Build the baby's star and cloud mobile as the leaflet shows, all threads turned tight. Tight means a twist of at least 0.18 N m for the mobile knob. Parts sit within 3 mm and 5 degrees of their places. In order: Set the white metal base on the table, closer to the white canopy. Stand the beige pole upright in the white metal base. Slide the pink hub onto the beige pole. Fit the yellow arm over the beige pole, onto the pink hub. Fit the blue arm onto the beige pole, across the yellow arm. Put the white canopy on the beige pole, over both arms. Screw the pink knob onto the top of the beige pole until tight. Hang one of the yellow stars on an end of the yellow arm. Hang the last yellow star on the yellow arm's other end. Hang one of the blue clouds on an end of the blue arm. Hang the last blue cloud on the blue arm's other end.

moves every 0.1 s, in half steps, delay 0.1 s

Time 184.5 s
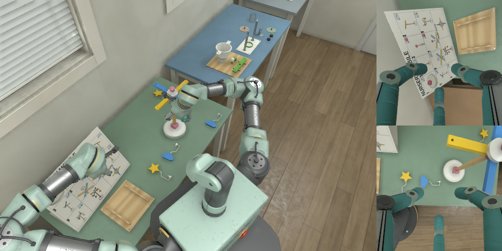C552 R482727447474591533583504555057t500463647i532518646m468518647e563688449 L406720374475591534590534474046t500531647i527485647m473484647e385661293

hold
R501498496 L501500496
R501508498e497512501 L501508498e499514504
R501524498e497528501 L501524498e499528504
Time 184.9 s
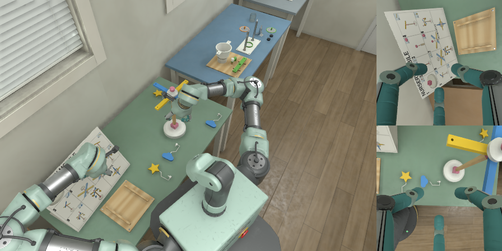C552 R482727447474591533583504556057t500463647i532518646m468518647e563689449 L406720374475591534590535474046t500531647i527485647m473484647e385661293

R501542498e497544501 L501540498e499544504
R501554498e497554501 L501554498e499554504
R501556498e497556501 L501556498e499556504
R501552498e497554501 L501552498e499554504
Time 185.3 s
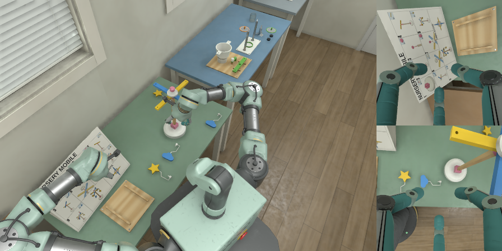C552 R482736447474591533583504555057t500463647i532518646m468518647e563697449 L406729374475591533590534474046t500531647i527485647m473484647e385669294

R503544499e497550501 L501544496e499550502
R503542497e497548501 L503544497e499548502
R503544497e497548501 L503544497e501548503
R501546496e496550500 L503546499e501550503
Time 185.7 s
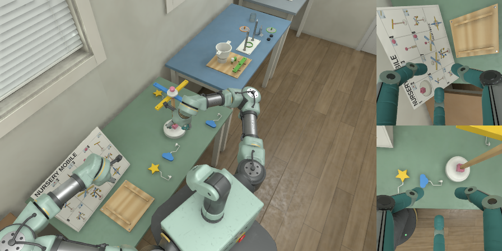C552 R482744447474591533583504555057t500463647i532518646m468518647e563705449 L406738374475591534590535474046t500531647i527485647m473484647e385678294

R501550498e496554500 L501550498e499554502
R501546498e496552500 L501546498e499554502
R501546498e496552500 L501548498e499554502
R501544498e496552500 L501546498e501552503
